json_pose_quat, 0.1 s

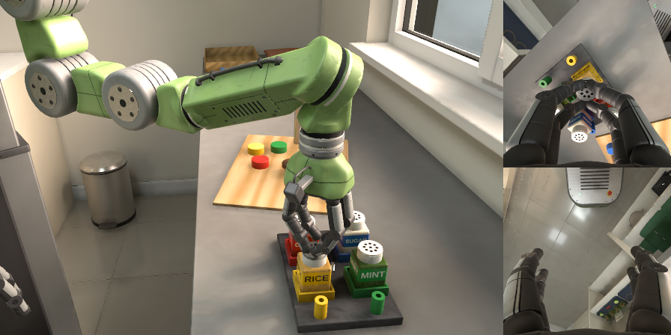R 383 -68 137, 0 0 -100, 0 100 0, 126, tips 18 -74 147, 18 74 147, -18 74 147, -18 -74 147. L 524 386 116, 0 0 -100, -96 -29 0, 0, tips 19 5 147, 18 -10 147, -18 -9 146, -18 7 147. Base. Camera 869 -15 508, -69 56 -46, 64 77 -2
{"right": {"position": [0.383, -0.068, 0.137], "rotation": [0.000, 0.000, -1.000, 0.001], "gripper": 0.126, "thumb": [0.018, -0.074, 0.147], "index": [0.018, 0.074, 0.147], "middle": [-0.018, 0.074, 0.147], "ring": [-0.018, -0.074, 0.147]}, "left": {"position": [0.524, 0.386, 0.116], "rotation": [0.000, 0.802, -0.598, 0.001], "gripper": 0.000, "thumb": [0.019, 0.005, 0.147], "index": [0.018, -0.010, 0.147], "middle": [-0.018, -0.009, 0.146], "ring": [-0.018, 0.007, 0.147]}, "base": [0.000, 0.000, 0.000]}

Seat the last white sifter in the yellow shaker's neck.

{"right": {"rotation": [0.001, 0.000, -1.000, 0.001]}, "left": {"position": [0.525, 0.386, 0.114], "thumb": [0.019, 0.004, 0.147], "index": [0.018, -0.005, 0.146], "middle": [-0.018, -0.004, 0.146], "ring": [-0.018, 0.004, 0.147]}}
